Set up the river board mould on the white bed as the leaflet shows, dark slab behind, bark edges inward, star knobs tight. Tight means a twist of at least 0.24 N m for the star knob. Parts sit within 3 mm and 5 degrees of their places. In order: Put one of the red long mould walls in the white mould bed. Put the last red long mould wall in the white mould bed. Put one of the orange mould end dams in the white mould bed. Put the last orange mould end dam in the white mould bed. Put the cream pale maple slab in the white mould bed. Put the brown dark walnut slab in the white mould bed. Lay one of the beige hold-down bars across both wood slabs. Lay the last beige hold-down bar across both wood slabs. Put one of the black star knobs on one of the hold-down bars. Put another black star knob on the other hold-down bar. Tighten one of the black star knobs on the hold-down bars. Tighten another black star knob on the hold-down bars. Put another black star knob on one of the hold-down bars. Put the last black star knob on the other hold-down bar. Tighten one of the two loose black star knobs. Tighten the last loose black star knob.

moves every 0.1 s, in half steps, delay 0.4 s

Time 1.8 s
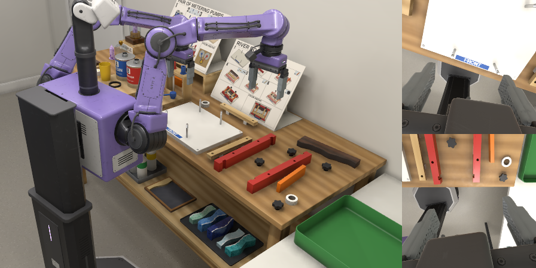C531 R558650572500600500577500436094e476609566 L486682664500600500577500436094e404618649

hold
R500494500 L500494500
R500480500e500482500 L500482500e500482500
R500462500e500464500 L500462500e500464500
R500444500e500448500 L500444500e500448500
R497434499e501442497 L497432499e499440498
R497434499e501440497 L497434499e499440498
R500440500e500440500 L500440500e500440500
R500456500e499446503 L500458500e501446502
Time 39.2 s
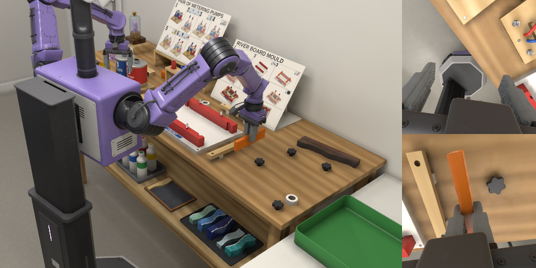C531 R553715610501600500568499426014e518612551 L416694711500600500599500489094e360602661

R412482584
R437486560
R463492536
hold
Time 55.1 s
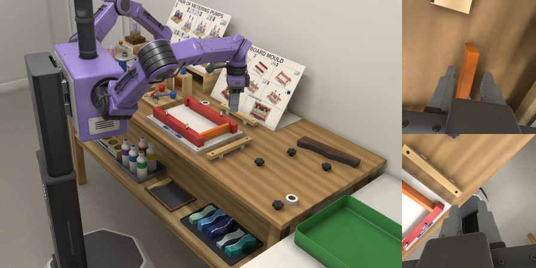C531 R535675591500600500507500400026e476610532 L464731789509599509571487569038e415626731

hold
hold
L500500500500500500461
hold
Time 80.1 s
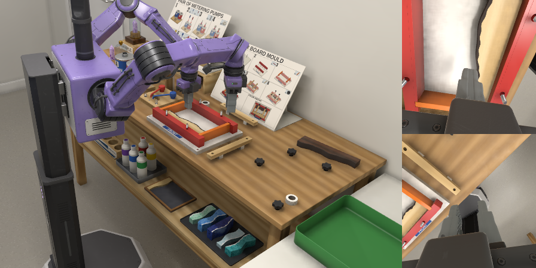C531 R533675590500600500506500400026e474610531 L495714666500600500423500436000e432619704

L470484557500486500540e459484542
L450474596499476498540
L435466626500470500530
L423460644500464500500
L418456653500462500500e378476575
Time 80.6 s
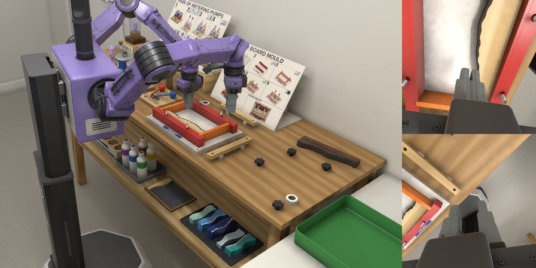C531 R533675590500600500506500400026e474610531 L495714666500600500423500436018e432619704

L416456654498460501500e371484571
L417456656499460503500e371494564
L415458656499458503500e372500553
L415458656501458502500e377506544
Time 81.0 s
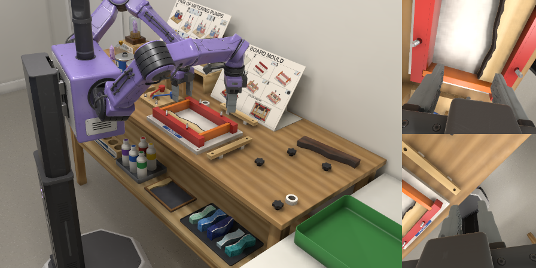C531 R533675590500600500507500400026e474610531 L487709683501600500433500426070e420614714

L416458654501460502500e382512535
L420458648501462502500e394516528
L433464627501468502500e417516519
L448472601501476502500e438514512
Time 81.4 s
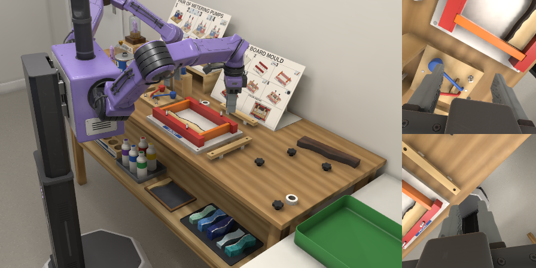C531 R533675590500600500506500400026e474610531 L474703707501600499450500413070e400612724

L465482565502484504500
hold
hold
L498498505
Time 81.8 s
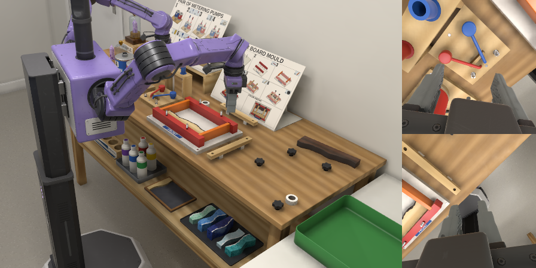C531 R533675590500600500506500400026e474610531 L462696729501600499469499405070e382614730

hold
hold
B499500499
B492500492
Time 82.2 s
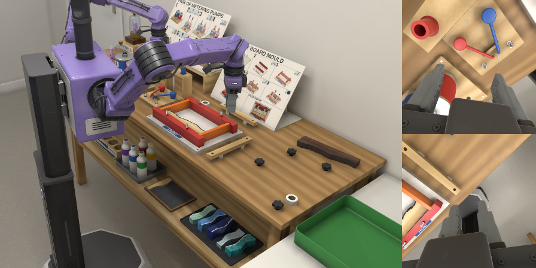C531 R533675590500600500506500400026e474610531 L458694737500600499475499403070e378615730

B480500479
R496498495 B465501463
L494494492501500497500 B452502449
R489496490 B443503440
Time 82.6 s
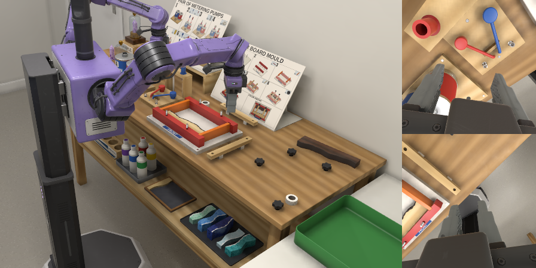C531 R533675590500600500506500400026e474610531 L458694737500600499475499403070e378615730

R492496492 B438504436
B437504435
B440503439
B447503447
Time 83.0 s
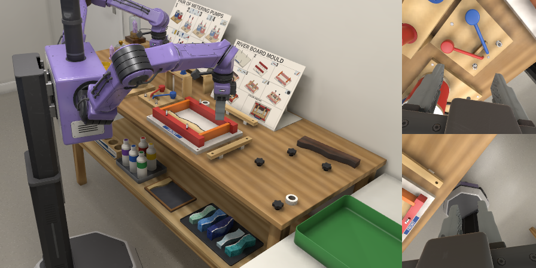C531 R520676573499600499497499400026e455610519 L459695726499600499467499406070e377615726

R502500504 B458502457
B472501472
L506504504 B487500488
R512504508 L507506506 B496500490
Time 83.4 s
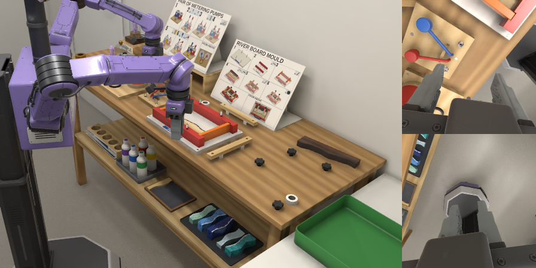C531 R485675540500600500479500402026e413610499 L454694702500600500450500413070e375615717

B500500479
R503502503 L503502501 B499500461
R495500493 L498496494 B498500446
L497494493 B497501435
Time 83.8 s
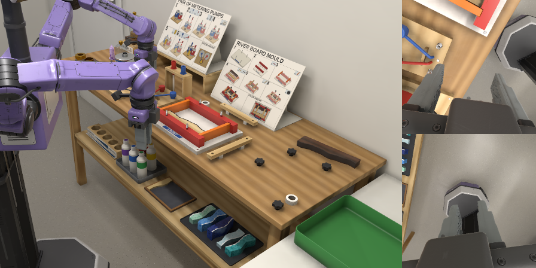C531 R466675526501600500470500405026e391610493 L449693691501600500442500418070e373615713

R495500493 B497501429
L502500499 B497501427
L503502501 B497501430
B498501437
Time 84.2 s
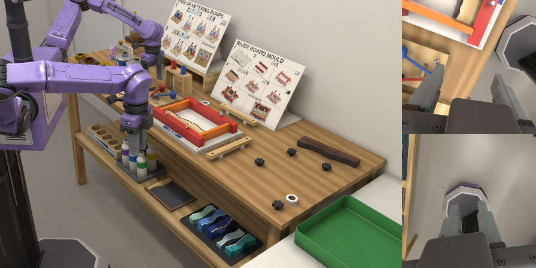C531 R460675517500600500461499408026e381610490 L458695682500600499435499424070e383615711

B498501448
B499501462
L499500503 B499500479
R504498505 B502500493
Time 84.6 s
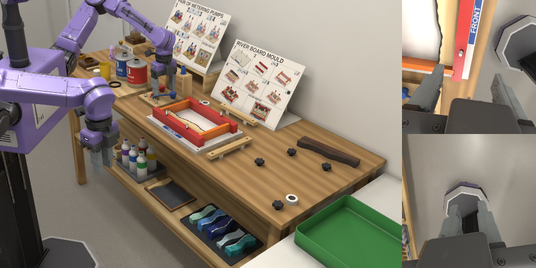C531 R439676494500600500443500418026e356610484 L472694656500600499421500439070e404615700

L501502506 B508500499
B518500497
L504502500 B528500493
B537500490
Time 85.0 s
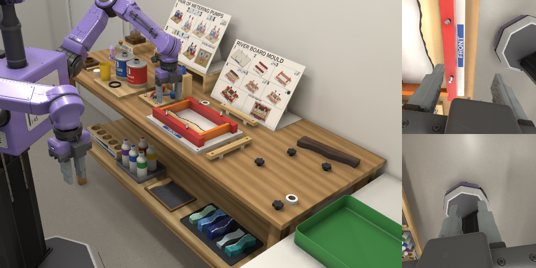C531 R425676484500600500434500425026e342610484 L477694640500600500414500449070e415615693

B546500488
B553500487
B559499486
B565499485
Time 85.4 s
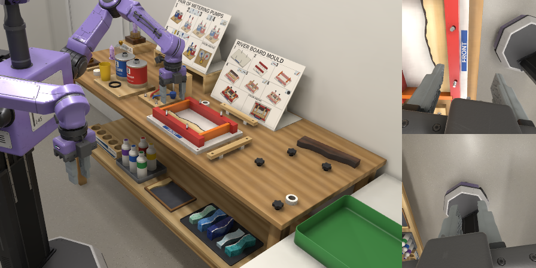C531 R431675483500600500434500425026e348610482 L482694639500600499414500449070e421615691

B569499485
B572499485
B573499484
B574499484
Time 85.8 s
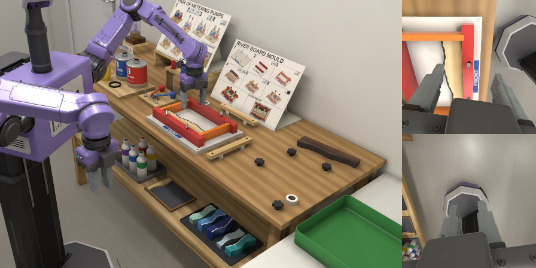C531 R447675473500600500432500427026e364610475 L504694628500600499412500452070e444615682

B572499485
B570499485
B565499487
B560499488
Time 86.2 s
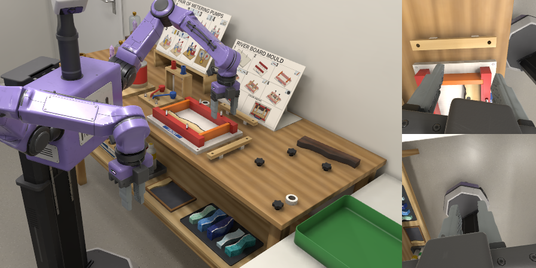C531 R470675459500600500429500430026e387610465 L533694611500600499410500456070e475615668

B554499489
B547499491
B538499493
B529499496
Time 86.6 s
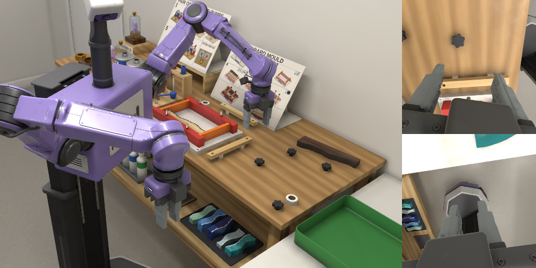C531 R492676444500600500426500433026e408610454 L561694594500600500409500459070e505615653

B520500497
B510500500
hold
hold
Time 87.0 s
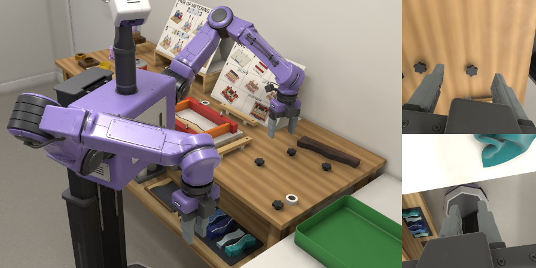C531 R506676433500600500424500435026e423610446 L580694581500600500407499462070e525615642

hold
hold
hold
L525508518500494500500
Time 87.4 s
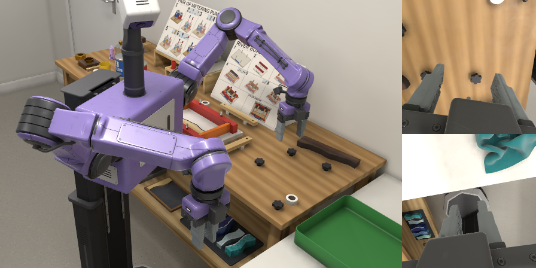C531 R510676431500600500423500436026e427610444 L584694578500600500407500463070e531615639

L550516540500488500500
L585528566500480500500
L611538585500474500500e538538501
L630546599500470500500e546546495
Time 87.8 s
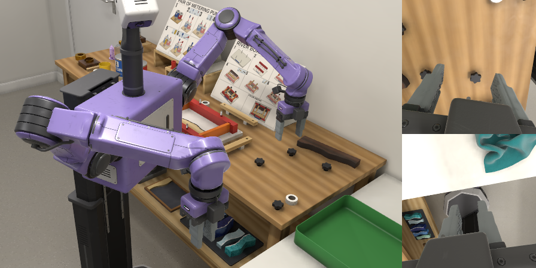C531 R510675431500600500423500436026e427610444 L584694578500600499407500462070e530615639

L637548606502466499500e554552488
L641548609502466499500
L639548610502466499500
L638548608501466497500
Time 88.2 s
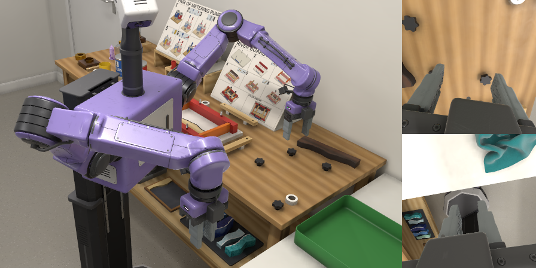C531 R509675431500600500423500436026e427610444 L594697586500600499411499455070e533618639

L634546603501468497500
L616538587503472497500
L591530570501478497500
L558520543
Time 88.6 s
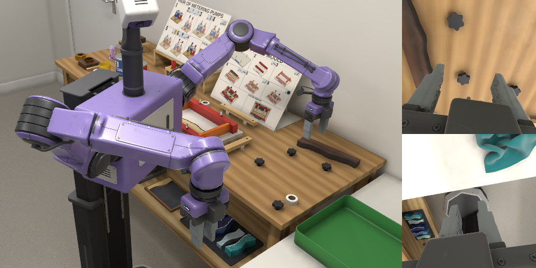C531 R510675431500600500423500436026e427610444 L615704602499600499420498440070e542626636

hold
hold
hold
hold
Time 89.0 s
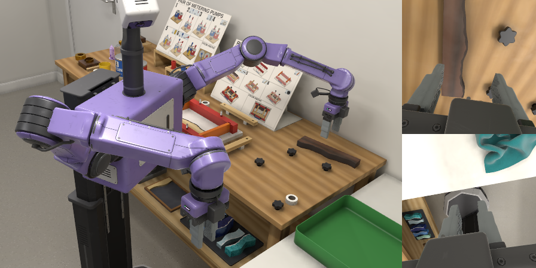C531 R510675431500600500423500436026e427610444 L633711616498600500430499428070e552638627

hold
hold
hold
L498530505
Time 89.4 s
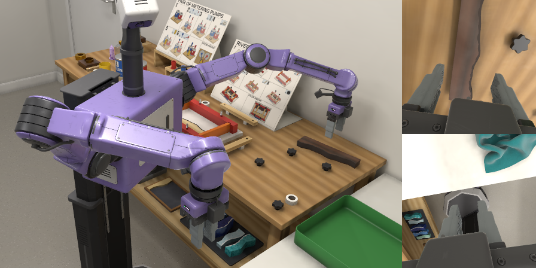C531 R509675431500600500423500436026e427610444 L637712619499600500432499426070e555642625

L498562510
L496584515502498499500
L497586514
L498582510
L498580505
L498570501
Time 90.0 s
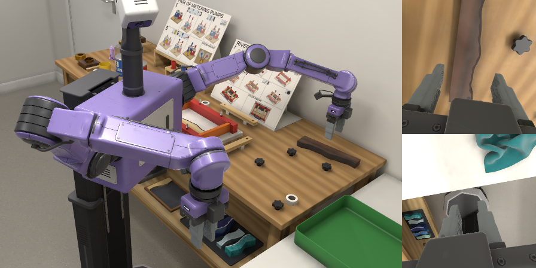C531 R509675431500600500423500436026e427610444 L637715619500600500432499426070e555643625

L500558500
L500538500
hold
hold
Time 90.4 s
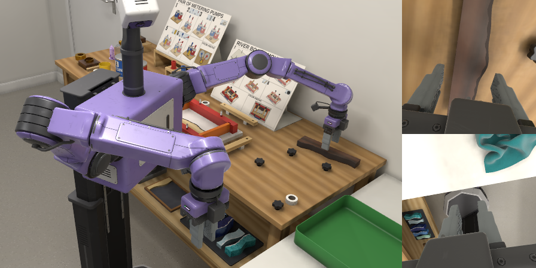C531 R510675431500600500423500436026e427610444 L636728621500600500433500426070e556648625

hold
hold
L500500500500500500460
L500500500500500500460
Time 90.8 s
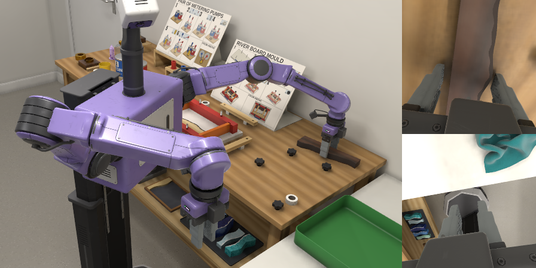C531 R510675431500600500423500436026e427610444 L636736621500600500433500426070e557652624

L500500500500500500460
L500500500500500500490
L494486496500504500490
L483464490500508500490e483464527
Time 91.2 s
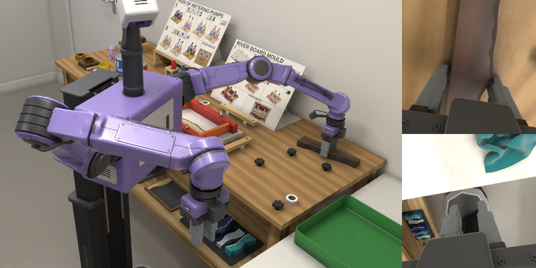C531 R510675431500600500423500436026e427610444 L636736621500600500433500426049e557652624

L457440475500518500500
L423422459500532500500
L394418441500544500500
L371422429500554500500
L362430422499560503500e421428575
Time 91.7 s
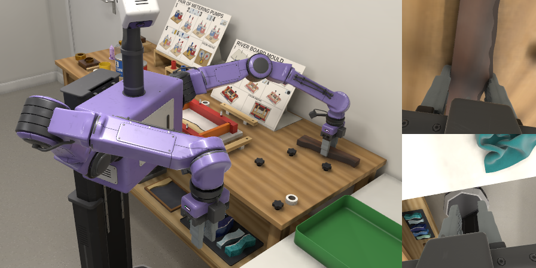C531 R510675431500600500423500436026e427610444 L635734621500600500431500427049e557650625

L356436418499564503500e423444568
L353442417499566503500e428460561
L351444418501566502500e433466551
L354448419501566502500
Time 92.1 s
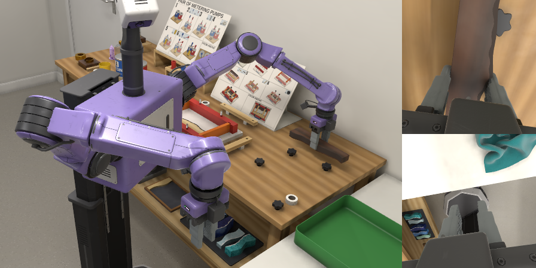C531 R509675431500600500423500436026e427610444 L620722612502600500417502444049e548636636

L357450422501564502500
L374456430501556502500e460486528
L395464443501544502500e476516534
L427476462501530502500e492538536
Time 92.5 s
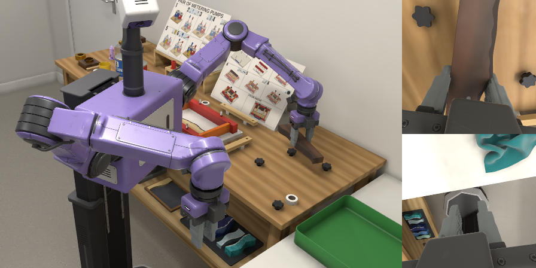C531 R510675431500600500423500436026e427610444 L599713600501600500403501475049e536628646

L458486479501518502500e500538526
Le502524514
hold
hold
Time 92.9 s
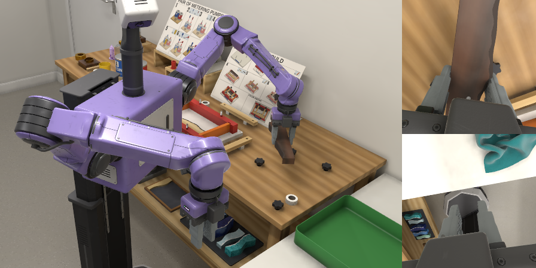C531 R509675431500600500423500436026e427610444 L580707589501600500400501503049e529625651

L497498499
hold
hold
hold
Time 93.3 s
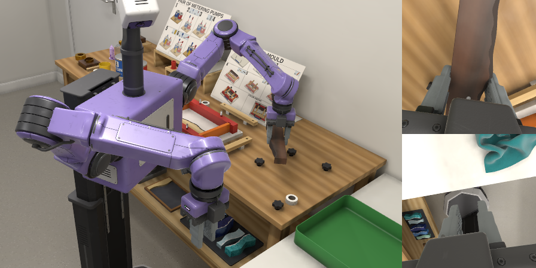C531 R510675431500600500423500436026e427610444 L576706587501600500400501509049e529630654

B499500505
B498500516
B496500529
R502498504 B494500540
L500500504 B492500550
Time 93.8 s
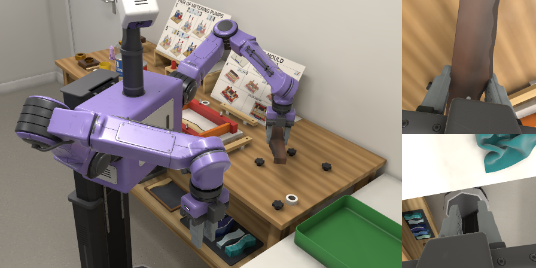C531 R510675431500600500423500436026e427610444 L576706587501600500400501509049e529630654

B491500560
L497498503 B490499568
Le499510507 B489499575
R501500502 B488499579
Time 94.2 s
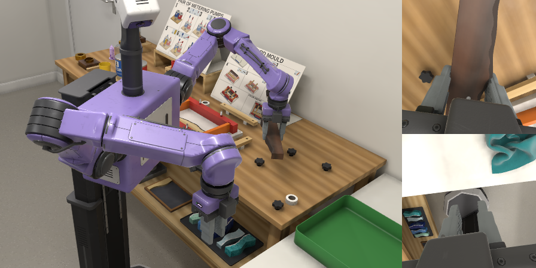C531 R517676436500600500428500430026e434610443 L572706597500600500400500502049e521630660

B487499581
B487499583
L498498501 B487499583
B488499580
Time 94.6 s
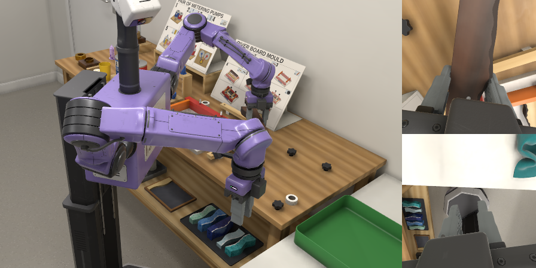C531 R535675454500600500442500418026e452610445 L559706622500600500401500483049e496631674

B489499575
B490499569
R499500498 B490499562
L501498497 B491499553
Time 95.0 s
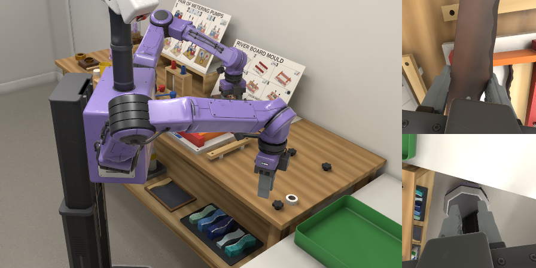C531 R551675480500600500463500407026e473610451 L535706649500600500408501460049e462632685

R498500496 B493500543
B496500532
B497500521
R503502497 L504500498e503492497
